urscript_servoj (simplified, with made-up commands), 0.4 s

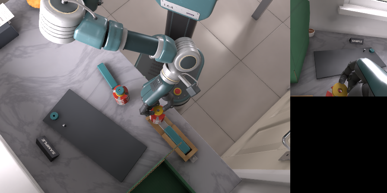R joints 114 8 -104 122 -108 96 -11, 438 85 133, 29 29 -91, 67 -74 -2, 15, tips 17 26 107, 18 67 108, 6 45 63, -10 43 56, -22 41 51. Torso joints 636. Camera 609 119 981, -23 -11 -97, -40 92 -1
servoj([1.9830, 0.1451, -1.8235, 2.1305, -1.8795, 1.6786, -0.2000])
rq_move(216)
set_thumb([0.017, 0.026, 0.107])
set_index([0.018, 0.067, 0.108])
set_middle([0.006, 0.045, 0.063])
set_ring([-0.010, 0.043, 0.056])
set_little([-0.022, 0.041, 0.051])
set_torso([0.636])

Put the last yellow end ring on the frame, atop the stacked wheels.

servoj([1.9761, 0.1409, -1.8304, 2.1303, -1.8876, 1.6768, -0.1931])
rq_move(255)
set_thumb([0.017, 0.031, 0.104])
set_index([0.019, 0.059, 0.105])
set_little([-0.021, 0.041, 0.051])
